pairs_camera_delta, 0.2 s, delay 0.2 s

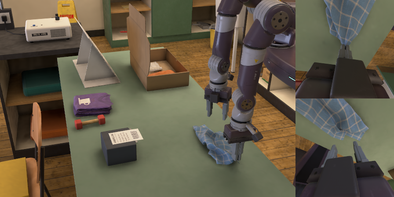R 280 64 1440, 7 87 49, -86 -20 46, 53. L 311 201 1257, 1 89 46, 97 -11 20, 2. Base. Camera 815, -1 -89 -47

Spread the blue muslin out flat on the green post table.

R: position x=+4 y=+7 z=-7 rotation rx=+0.8 ry=+13.3 rz=+7.6 | L: position x=+0 y=+0 z=+0 grip=-2 | base forward=+0 left=+0 turn_left=+0.0
